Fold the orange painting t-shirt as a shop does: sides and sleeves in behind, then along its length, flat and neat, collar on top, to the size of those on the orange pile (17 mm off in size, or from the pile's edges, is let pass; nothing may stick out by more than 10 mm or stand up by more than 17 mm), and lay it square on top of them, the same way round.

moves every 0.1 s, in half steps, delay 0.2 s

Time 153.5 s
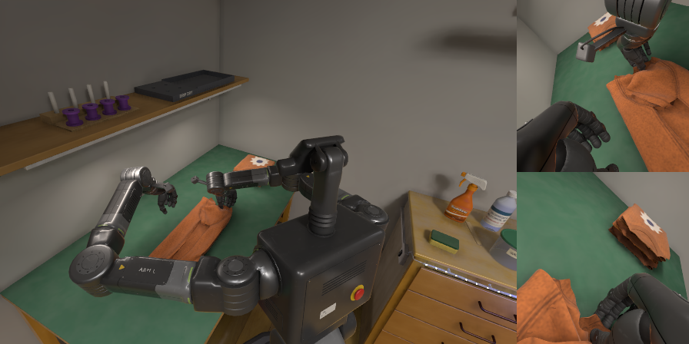C531 R476685482500600501530499596006t515535625i521557625m504555625r487553622l472556609e547627463 L428663446505600498470500405029t515475624i521431625m504431625r488431622l472429609e420632349

Ri500495500m500495500
R503502496i500495500m500495500
Ri500495499
Rt501508498m500497498
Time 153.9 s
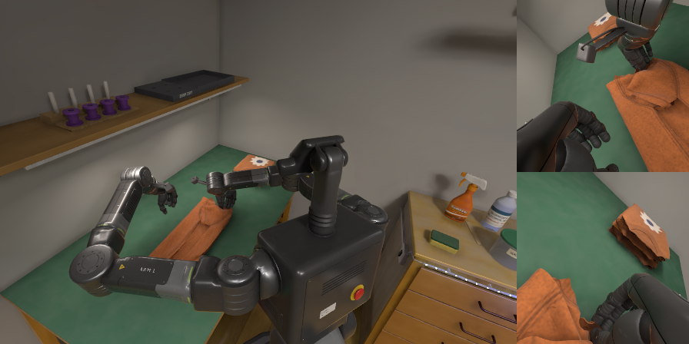C531 R476685482501600501530499595000t515535624i521551626m504549626r487547621l473549609e547627463 L428663446505600498470500405029t515475624i521431625m504431625r488431622l472429609e420632349

Rt503524491i499488495m500493496
Rt505537482i498481490m501490493
Rt506539479i497478489m501488493
hold
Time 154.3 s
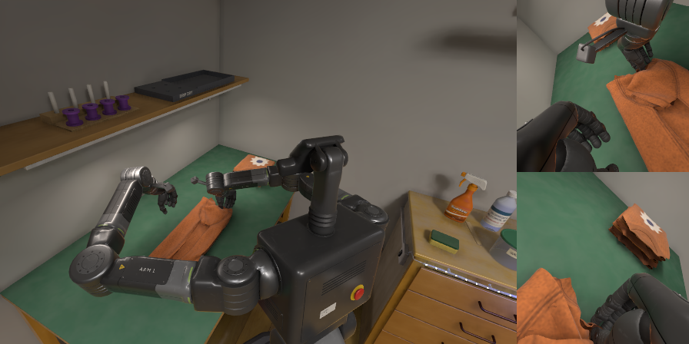C531 R476685481501600501530499596000t515537624i522550626m503548626r487547621l473549609e547627463 L428663446505600498470500405029t515475624i521431625m504431625r488431622l472429609e420632349

hold
R508494503500504500500t505537479i497477488
R513488508500508502500t505538479
R515486510498510502500
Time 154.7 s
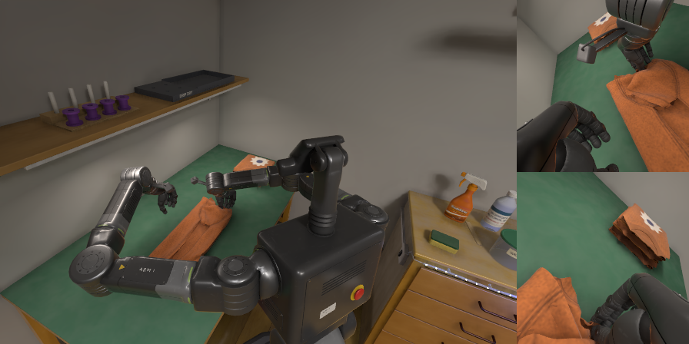C531 R476685481501600501530499595000t516539624i522551626m506548626r487547621l473549609e547627463 L428663446505600498470500405029t515475624i521431625m504431625r488431622l472429609e420632349

R517488510498510500500
R517492508500512500500
R517496510500514500500
R517498510500516500500
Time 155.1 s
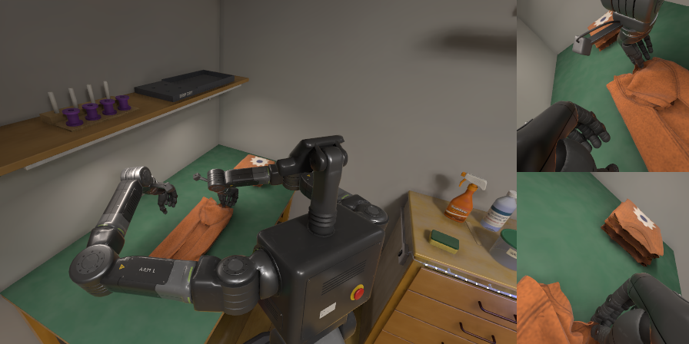C531 R479683484500600500537500593000t516539624i522551626m506548626r487547621l473549609e548626464 L428663446505600498470500405029t515475624i521431625m504431625r488431622l472429609e420632349

R519498511500516500500
R519496509500514500500
R517496508500514500500
R515498508500514500500
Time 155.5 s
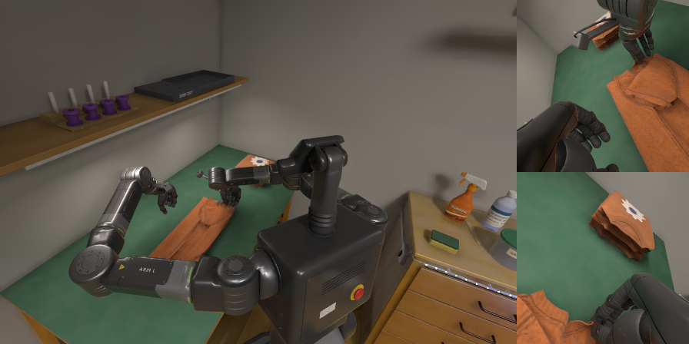C531 R482683486500600500546500589000t516539624i522551626m506548626r487547621l473549609e549627464 L428663446505600498470500405029t515475624i521431625m504431625r488431622l472429609e420632349

R513500506500512500500
R511498506500510500500
R510498503500510500500
R508498501
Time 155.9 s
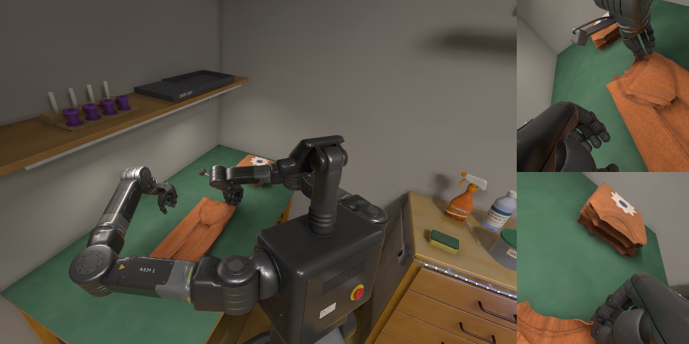C531 R484683487500600500554500584000t516539624i522551626m506548626r487547621l473549609e549627465 L428663446505600498470500405029t515475624i521431625m504431625r488431622l472429609e420632349

hold
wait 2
R504498501
R506500503
R508500503
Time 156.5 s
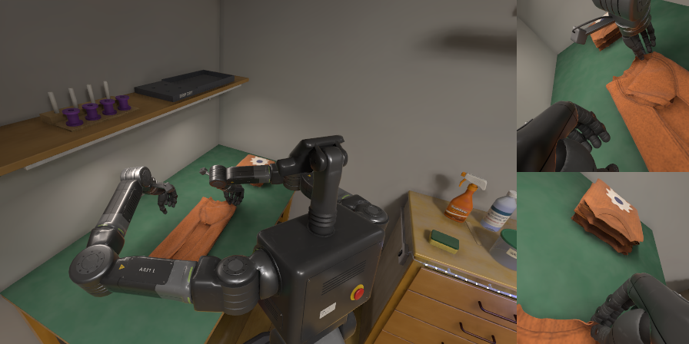C531 R485683487500600500557500582000t516539624i522551626m506548626r487547621l473549609e549627465 L428663446505600498470500405029t515475624i521431625m504431625r488431622l472429609e420632349

R510502503
R508502501
R506502501
hold
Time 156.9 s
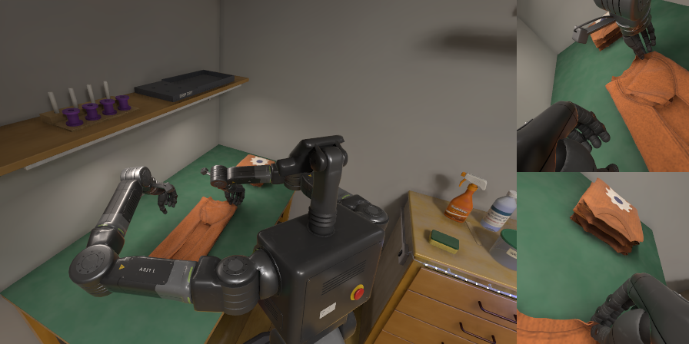C531 R486684488500600500557500582000t516539624i522551626m506548626r487547621l473549609e550627465 L428663446505600498470500405029t515475624i521431625m504431625r488431622l472429609e420632349

R504498501
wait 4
R504498501t504535481i497478489m499489493r500501501l499501500 Lt500505500i500495500m500495500r500495500l500495500
R506498503t502519491i498492496m499499497r499509501l499505500
R507498507t500496499i499510500m499512500r500514501l498518501
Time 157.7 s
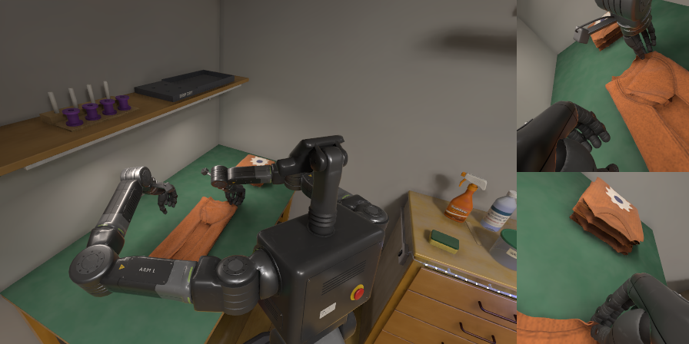C531 R486684488500600500557500582000t516539624i522551626m506548626r487547621l473549609e551627466 L428663446505600498470500405029t515475624i521431625m504431625r488431622l472429609e420632349

R509498507t499484501i500517501m498524502r500517500l499520501 Li500499500
R511498510t499481502i500519500m499521500r501516500l501514500
R509498509i500512499m499512499r500509499l501507499
R509500509t500495500i500504499m500502499r500505500l501505499
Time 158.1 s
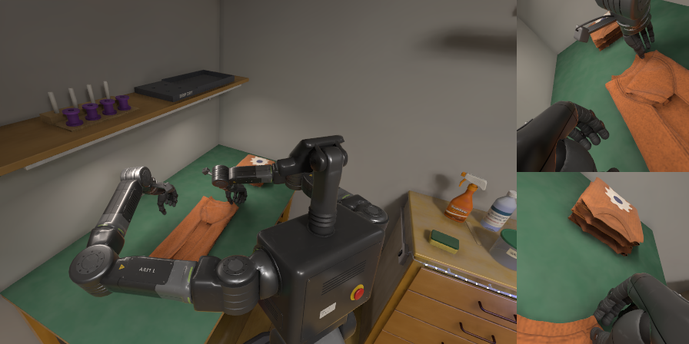C531 R488684490500600500557500582025t515528624i521567626m504569627r487566622l471568610e552627466 L428663446505600498470500405039t515480624i521427625m504426625r488426622l472424609e420632349

R510500512m500499500r500502500
R512500512t500501500i500499500
R514498514
R514498516
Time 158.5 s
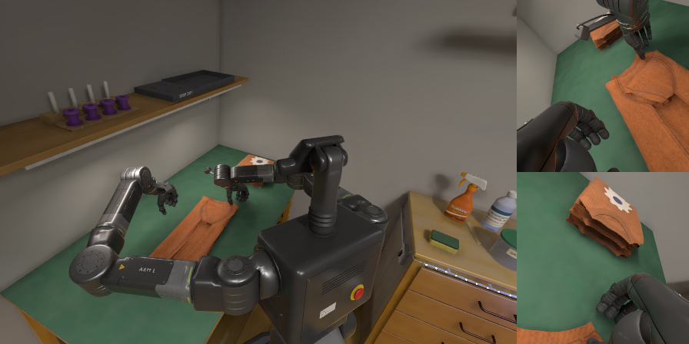C531 R489685492500600500557500582033t515523624i521571625m504571626r487571622l472573609e553627467 L428663446505600498470500405039t515480624i521427625m504426625r488426622l472424609e420632349

R516498518
R514496516
R512492514
R511480510
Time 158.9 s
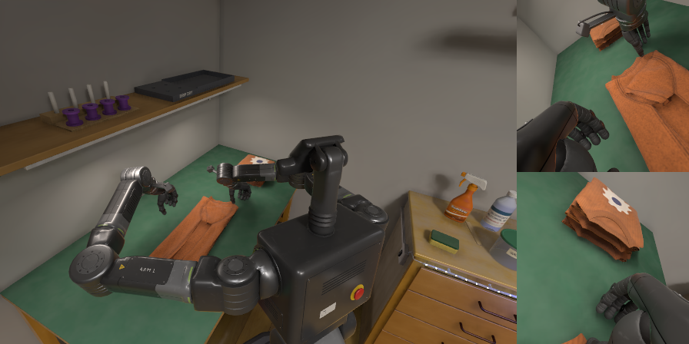C531 R492685496501600500557500582032t515523625i521570625m504571626r488571622l472573609e556627469 L428663446505600498470500405039t515480624i521427625m504426625r488426622l472424609e420632349

R507470507
R504466503500498500500
R502466498500496500500
R502466488502492502500
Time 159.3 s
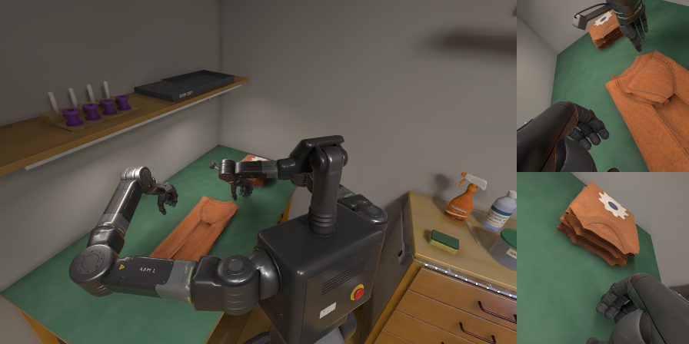C531 R493680498500600500556500583032t515523625i521570625m504571626r488571622l472573609e557624470 L428663446505600498470500405039t515480624i521427625m504426625r488426622l472424609e420632349

R501464480502488502500
R499466467500486502500e506466501 L505498497500502500500
R494466457500484500500e501454496 L507500495502506500500
R490468444500482500500e495446491 L507500491502510500500
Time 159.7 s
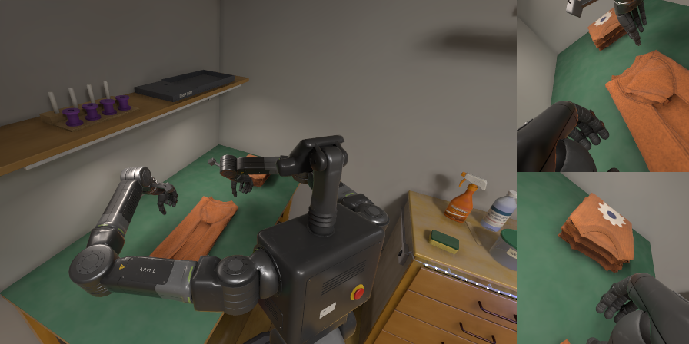C531 R493674495500600501551500586032t515523625i521570625m504571626r488571622l472573609e559621470 L428664446505600498470500405039t515480624i521427625m504426625r488426622l472424609e420632349

R489472438500482500500e493454489 L510502489500512500500
R489478436500484502500e493472491 L510500489500514500500
R491484436500484502500e493486493 L511502491500514498500
R489492436500482502500e488478488 L512504490502516498500
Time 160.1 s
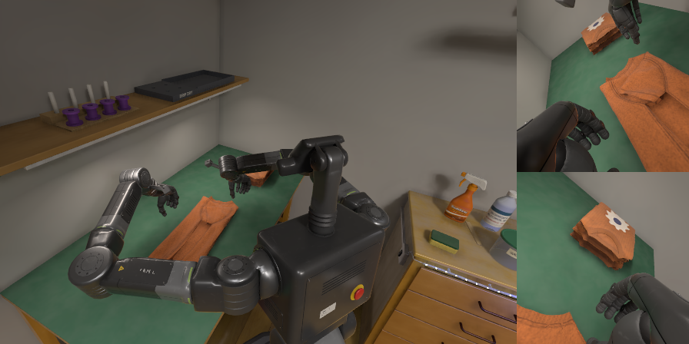C531 R490668482499600501539500592032t515523625i521570625m504571626r488571622l472573609e558610469 L429664444505600498462500408039t515480624i521427625m504426625r488426622l472424609e420632348

R489494438502482502500e484470484 L512502490502516500500
R491498436502482500500 L512502486502516500500
R491500436500482500500 L512502486500518500500
R489498436500484502500 L512504488500518500500
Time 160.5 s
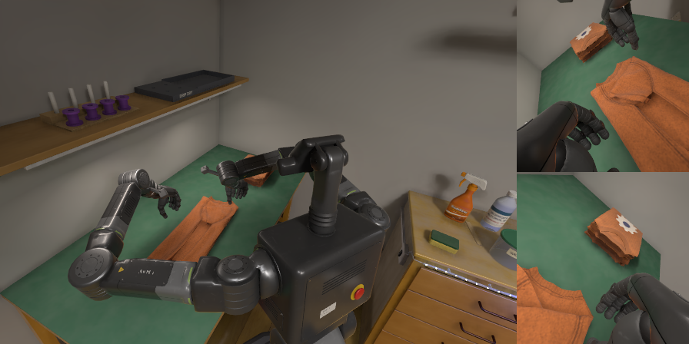C531 R487667469498600502527499596032t515523625i521570625m504571626r488571622l472573609e556606466 L431665442505600499452502412039t515480624i521427625m504426625r488426622l472424609e420633347

R489498436502484502500 L514504490500518500500
R489498434502482502500 L512504488500516500500
R489498436502482500500 L512502488500516500500
R487498438500484500500e470512482 L512502488502516498500
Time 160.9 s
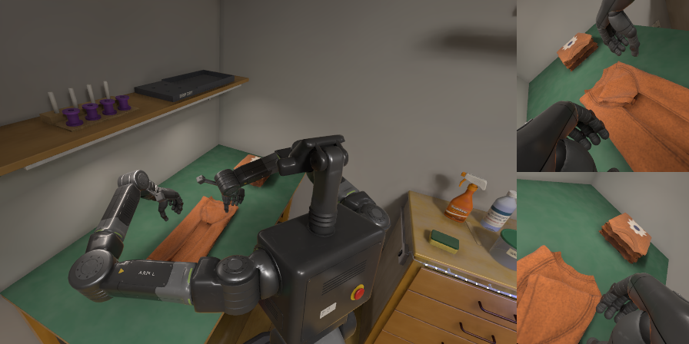C531 R484667456497600502515498599032t515523625i521570625m504571626r488571622l472573609e552605464 L433667439505600498441502419039t515480624i521427625m504426625r488426622l472424609e421634347

R484498439500484500500e474514484 L512502490502516498500
R482500443500484502500 L509502491500514500500
R481498447502484502500 L509502491500512500500
R479498449502486502500 L509502491500510500500
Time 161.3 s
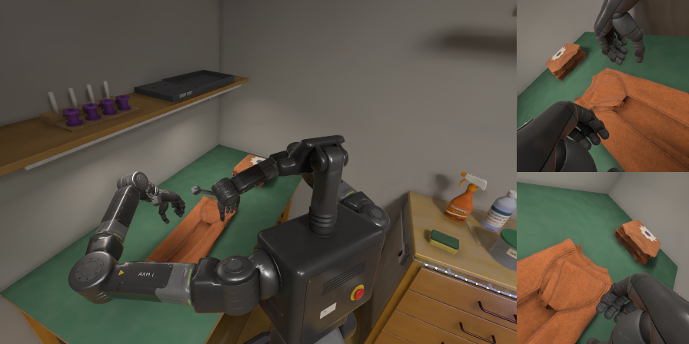C531 R480667444496600503504498600032t515523625i521570625m504571626r488571622l472573609e546606460 L435668437506600499433503426039t515480624i521427625m504426625r488426622l472424609e421635347

R477498450500488500500 L507502491500508500500
R476500456500494500500 L505500495500506500500
R477500460 L504498499
R479500465
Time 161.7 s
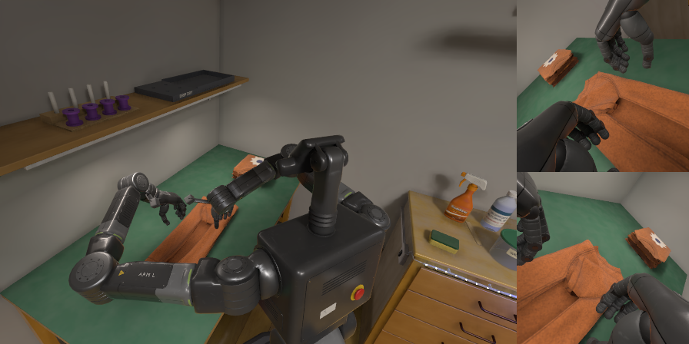C531 R475667434496600503496497600032t515523625i521570625m504571626r488571622l472573609e540606454 L436668435506600499428503430039t515480624i521427625m504426625r488426622l472424609e421636347

R483502465
R484502469
R486500474
R492500485
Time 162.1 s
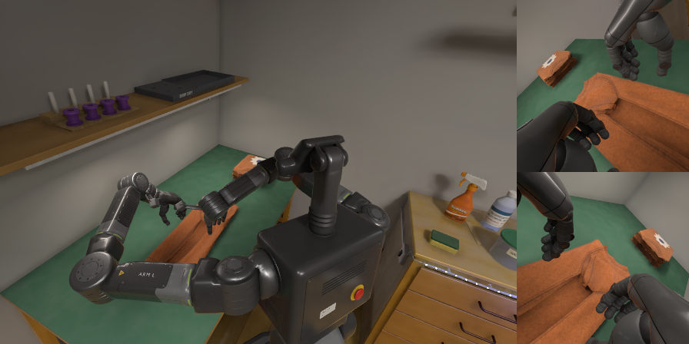C531 R471668427496600503496497600032t515523625i521570625m504571626r488571622l472573609e535607449 L436668436506600498428503431039t515480624i521427625m504426625r488426622l472424609e421636347

hold
hold
hold
hold
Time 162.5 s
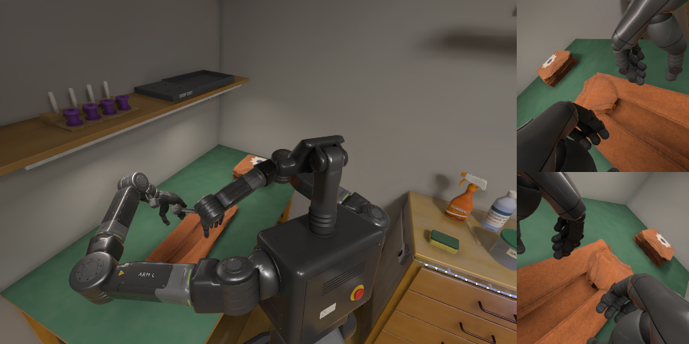C531 R469669425495600503496497600032t515523625i521570625m504571626r488571622l472573609e533608447 L436668436506600498428503431039t515480624i521427625m504426625r488426622l472424609e421636347

B499501500
B495506500
B486517500
R501496494 B477529500
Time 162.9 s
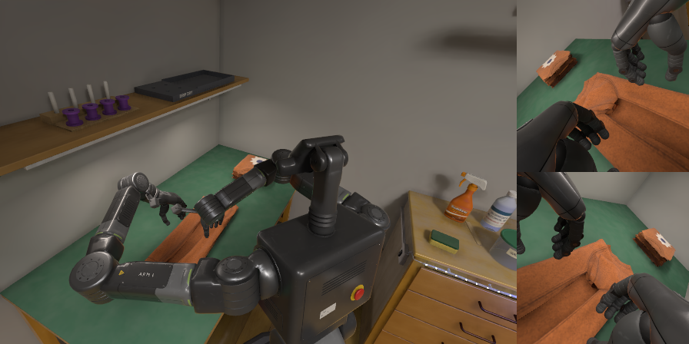C531 R469669424495600503496497600032t515523625i521570625m504571626r488571622l472573609e533608446 L436669435506600498428503431039t515480624i521427625m504426625r488426622l472424609e420636346

B470537500
B465543500
B464544499
B467541499
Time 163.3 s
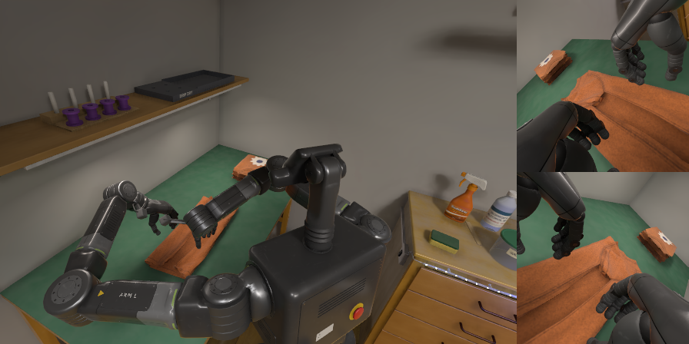C531 R462668405495600503496497600032t515523625i521570625m504571626r488571622l472573609e526608427 L429668416506600499428503431039t515480624i521427625m504426625r488426622l472424609e414636327

B473534500
B481524500
B490512500
hold
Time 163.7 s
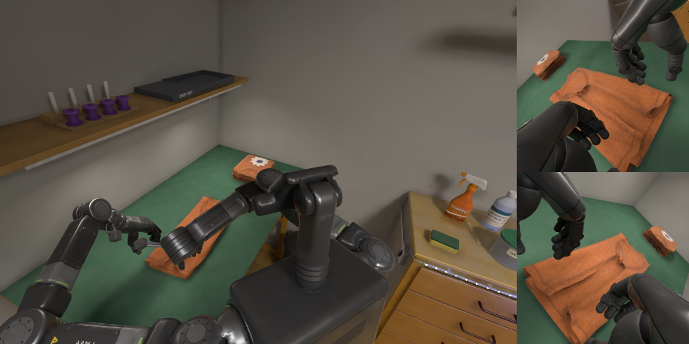C531 R455668387496600503496496600032t515523625i521570625m504571626r488571622l472573609e520608410 L422668397506600499428504431039t515480624i521427625m504426625r488426622l472424609e407636310

hold
hold
hold
hold
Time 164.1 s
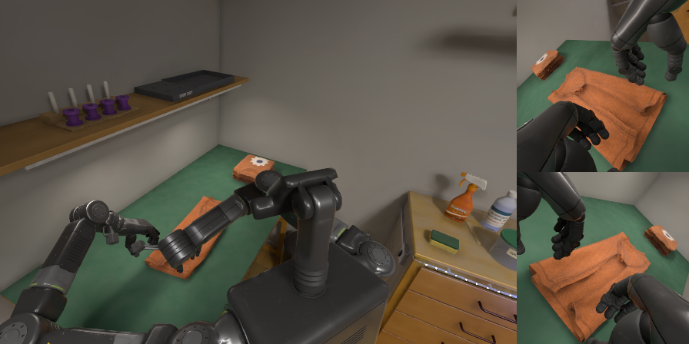C531 R456668387495600503496497600032t515523625i521570625m504571626r488571622l472573609e520608409 L423668398506600498428503431039t515480624i521427625m504426625r488426622l472424609e407636309

hold
hold
hold
R504504503t500498500i500502500m500502500r500502500l500502500 L504504501
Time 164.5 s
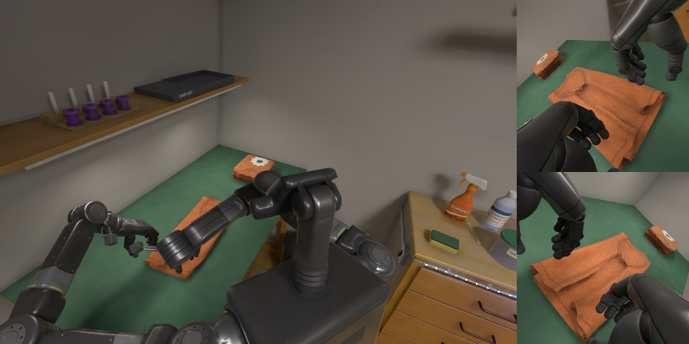C531 R455668386495600503496497600032t515523625i521570625m504571626r488571622l472573609e519608408 L422668397506600498428503431039t515480624i521427625m504426625r488426622l472424609e407636309

R504510503502500502500 L506510501500500498500
R505516505504500503500 L508516503503498496500
R505520507506500503500e497524504 L509518505503498496500
R505522507506502503500e497534506 L509520505503498496500
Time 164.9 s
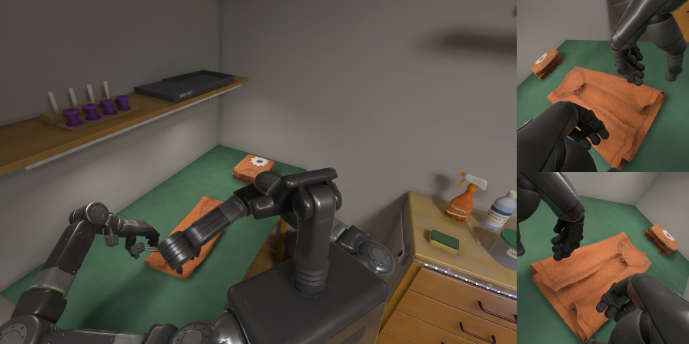C531 R456671387494600504496496600036t515522625i521572625m504572626r487573622l472575609e520609409 L423671398507600499428505430039t515480624i521427625m504426625r488426622l472424609e407637308

R505524507504502503500e495536503 L509524505503498494500
R503524505504502503500e496534501 L508524503
R504526503506500503500e498530502 L506526501501498496500
R504526501506500503500e496532499 L504526501501500496500
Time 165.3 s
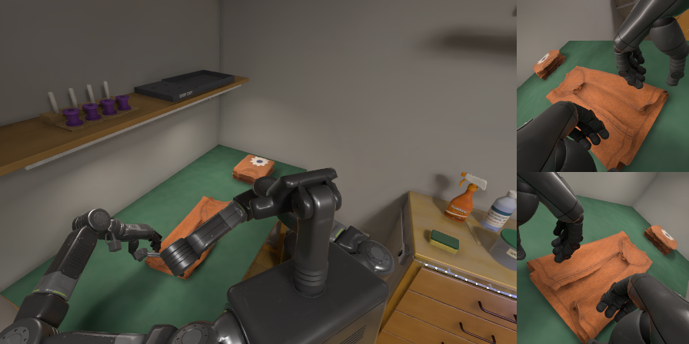C531 R456676389493599507497493600036t515521625i521572625m504573626r487573622l472575609e519615410 L424676399511599501429508430039t515480624i521427625m504426625r488426622l472424609e407639308

R504526501e498532500 L504526501
R502524500e498532500 L504522501502500498500
R502522500e498530500 L504520501
R502518500e500530500 L502520498
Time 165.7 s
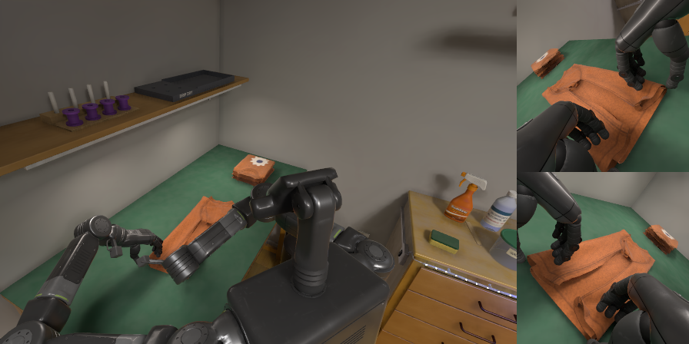C531 R456681389492599510497490599036t515521625i521572625m504573626r487573622l472575609e519620410 L424681399513599501430510430039t515480624i521427625m504426625r488426622l472424609e408641308

R502514498e500526500 L502514500
Re498516498 L502506498
L502502498
R502500500
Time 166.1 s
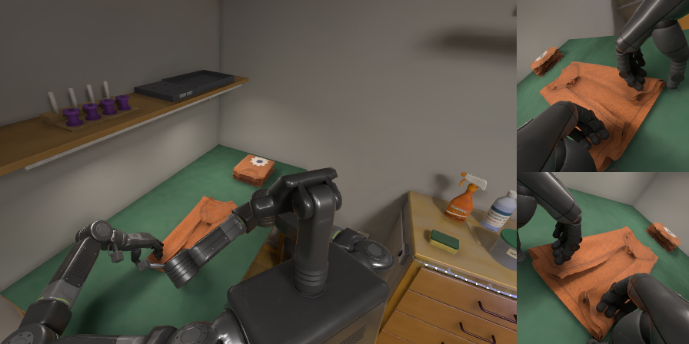C531 R456685389492599510497490599036t515521625i521572625m504573626r487573622l472575609e519626410 L425685399513599502430510430039t515480624i521427625m504426625r488426622l472424609e408643307

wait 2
Rm500499500
hold
Rt500505500i500496500m500495500r500496500l500496500 Lt500496500i500503500m500503500r500504500l500505500
R502500502t500506500i500495500m500494500r500495500l500495500e502510500 L504498501t500495500i500504500m500504500r500506500l500506500
R503500505i500495500m500494500r500495500l500495500e504516503 L506498503i500504500l501506500
R503500505t500505500i500495500m500494500r500494500l501495500e504518503 L507498505t500496500i500504500m500504500r500506500l501506500
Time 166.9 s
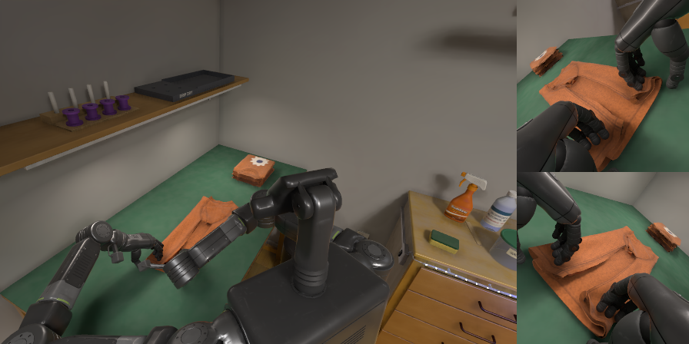C531 R456685389492599510497490599035t515521625i521571625m504572626r487572622l472574609e519627410 L424685399513599502430510430037t515479624i521427625m504427625r488427622l472425609e408643307

R503500505t500505500i500495500m500494500r500495500l501495500e502516502 L507498505t500497500i500504500m500504500r500506500
R501500504t500505500i500495500m500494500r500494500l500495500e502510502 L508496503t500497500i500504500m500504500r500506500l500505500
R501500504t500505500i500495500m500494500r500494500l500495500 L506498503t500496500i500504500m500504500r500506500l500504500
R504500503t500505500i500495500m500494500r500494500l500495500 L506496503t500496500i500504500m500504501r500506500l500504500
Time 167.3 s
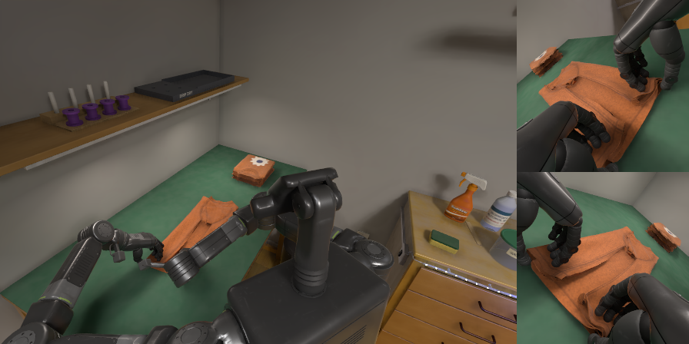C531 R456685390492599510497490599021t515529625i521565625m504565626r487565622l473567609e520630411 L425685400513599502430510430026t515474624i521433625m504432625r488435622l473433609e408643308

R504500503t500505500i500494500m500494500r500494500l500494500 L506498503t500496500i500505500m500504501r500506500l500504500
R502502502t500505500i500494500m500493499r500494500l500494500 L508498503t500496500i500505500m500504500r500506500l500504500
R501502504t500506500i500494500m500493499r500494500l500494500 L508498503t500496500i500505500m500505500r500506500l500504500
R503502505t500506500i500494500m500498499r500494500l500494500 L508498503t500496500i500505500m500505500r500506499l500504500
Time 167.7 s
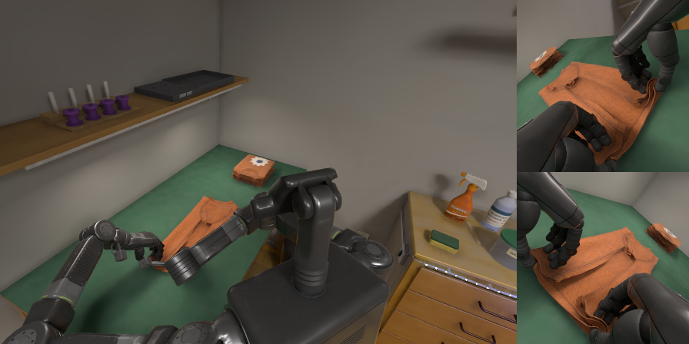C531 R456685392492599510497490599008t515535625i521558626m504559626r487557622l472560609e520630412 L426685401513599502430510430016t515469624i521439625m504438626r488444622l473439609e408644309

R503502505t499507499i500493499r500494500l500494500 L505498505t500496500i500505500m500505500r500506499l500504500
Rt499509499i500492498r500495499l500494500 L505500505t500496500i500505500m500505500r500505500l500504500
R503502505t500507498i500495498m500499500 L506500503t500495500i500506500m500505500l500504500
Rt501523491i498486495m500494498 Lt499495500i500506500m500505500l500504500
